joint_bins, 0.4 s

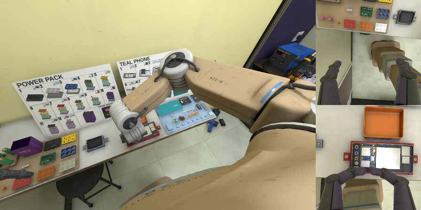R joints 82 -2 -115 93 -71 -29 -75, 378 -81 37, 33 -6 -94, -14 -99 1, 7, tips 0 -13 130, 0 11 131. L joints 132 43 -129 125 -67 19 -105, 329 310 235, 0 0 -100, 0 -100 0, 126, tips 0 75 146, 0 -74 147. Torso joints 554. Base. Head -30 50. Camera 85 -36 619, 55 -33 -76, -51 -86 0

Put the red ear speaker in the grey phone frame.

123 108 127 98 133 135 120 0 128 128 128 128 128 128 128 128 128 128 128 128 128 255 128 128 128 128 128 128 128 128 128 128 128 128
